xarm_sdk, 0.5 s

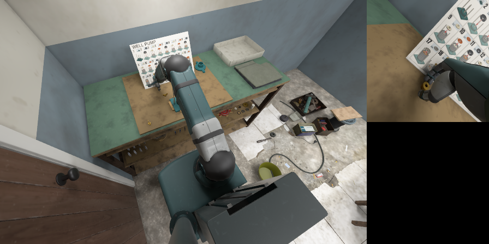R 761 9 32, 0 0 -100, 100 -1 0, 28, tips 16 25 124, 21 69 125, 4 68 125. Base. Head -24 60. Camera 1 145 797, 46 -21 -86, -41 -91 0
arm.set_servo_cartesian([760.8, 9.1, 32.4, 180.0, 0.1, 89.6])
arm.set_gripper_position(251)
arm.move_thumb(15.5, 25.3, 124.0)
arm.move_index(20.9, 69.0, 125.2)
arm.move_middle(4.1, 68.4, 125.3)
base.move(0.0, 0.0, 0.0)
head.move(-24.4, 59.7)

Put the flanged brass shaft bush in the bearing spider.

arm.set_servo_cartesian([760.5, 8.8, 32.1, 180.0, 0.1, 89.6])
arm.set_gripper_position(140)
arm.move_thumb(14.6, 30.7, 124.0)
arm.move_index(20.9, 60.6, 125.3)
arm.move_middle(4.1, 59.3, 125.3)
base.move(0.1, 0.0, 0.0)
